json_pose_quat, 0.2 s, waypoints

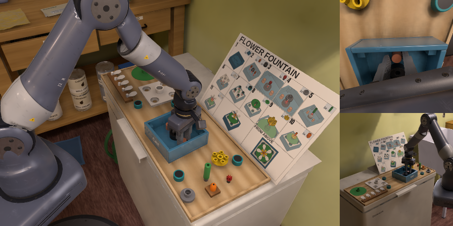R 449 -249 48, 0 0 -100, -99 17 0, 27. Base. Camera -121 -560 746, 63 40 -67, 54 -84 0
{"arm": {"position": [0.449, -0.249, 0.048], "rotation": [0.003, 0.644, -0.765, 0.000], "gripper": 0.027}, "base": [0.000, 0.000, 0.000]}

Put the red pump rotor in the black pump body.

{"arm": {"position": [0.449, -0.249, 0.074]}}
